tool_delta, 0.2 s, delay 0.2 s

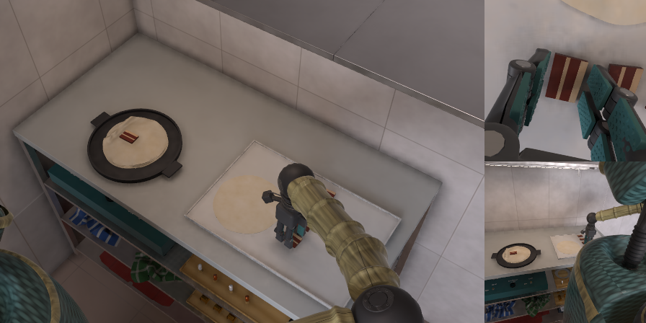R 114 1302 789, 0 100 0, 68 0 73, 41. Camera 1340, -1 78 62, 100 1 0

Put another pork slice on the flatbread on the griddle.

R500501514500500505501
